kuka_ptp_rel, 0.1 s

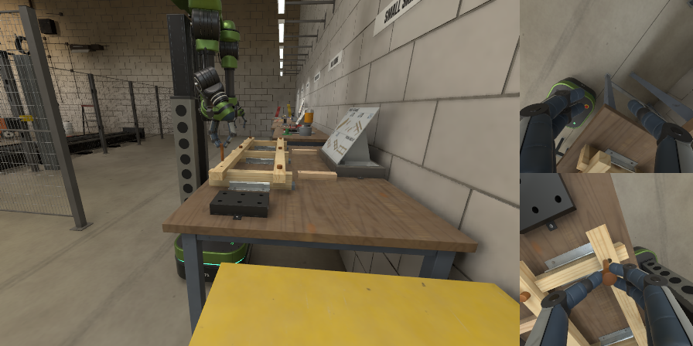R joints 73 -10 126 29 -93 131, 218 -521 173, -7 1 -100, -96 29 7, 10, tips 0 -13 144, 12 12 146, -12 16 146. L joints 102 -1 112 38 -95 117, 68 613 147, 0 0 -100, 87 50 0, 60, tips 0 39 146, 12 -38 146, -12 -38 147. Torso joints 719. Base. Camera 440 -1326 306, -9 95 -29, 99 10 1

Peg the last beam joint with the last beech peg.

R: PTP_REL {A1 -0.11, A2 -0.42, A3 0.40, A4 -0.04, A5 0.07, A6 0.08}
R: GRIP(0.5)
L: GRIP(60.5)
